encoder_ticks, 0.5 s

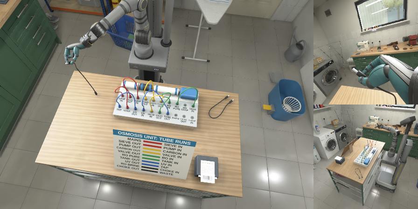R joints 3 -5 -26 98 -44 28 116, 495 -291 403, 85 -11 -51, -11 -99 2, 2, tips 13 29 104, 13 51 105, 5 37 52. Torso joints 564. Base. Camera 1065 216 1191, -45 -4 -89, -14 99 2
2079,1991,1754,3159,1545,2363,3366,2,13,29,104,13,51,105,5,37,52,564,0,0,2048

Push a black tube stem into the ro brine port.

2077,1912,1783,3052,1567,2471,3347,0,14,37,101,14,42,102,5,37,52,565,0,0,2048
